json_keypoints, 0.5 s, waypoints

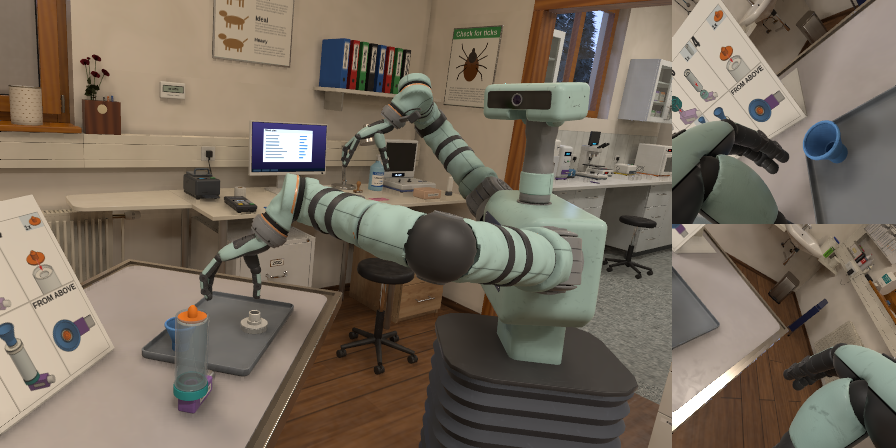R 381 -138 321, 0 0 -100, 100 0 0, 81, tips 13 -10 103, 18 89 104, 3 90 105. L 582 267 128, 2 0 -100, -96 -29 -2, 68, tips 13 1 105, 18 -80 106, 3 -79 105. Base. Camera 364 1076 471, 6 -97 -24, -99 -8 9
{"right": {"points": [381.5, -138.4, 441.5, 330.8, -138.1, 321.6, 431.4, -138.0, 321.3], "thumb": [12.6, -10.3, 103.3], "index": [17.8, 89.0, 104.3], "middle": [3.4, 89.6, 105.3]}, "left": {"points": [580.0, 266.9, 247.9, 540.1, 254.1, 127.1, 624.6, 279.4, 128.7], "thumb": [13.0, 1.1, 104.7], "index": [18.2, -79.9, 105.7], "middle": [3.2, -79.5, 105.5]}, "base": [0.0, 0.0, 0.000]}

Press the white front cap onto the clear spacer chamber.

{"right": {"points": [381.5, -139.7, 441.3, 330.9, -139.3, 321.4, 431.5, -139.2, 321.2]}, "left": {"points": [569.5, 140.9, 194.9, 531.1, 119.3, 74.9, 607.3, 163.5, 74.9], "thumb": [13.1, 1.0, 104.8], "index": [18.2, -80.1, 105.7], "middle": [3.3, -79.2, 105.4]}}
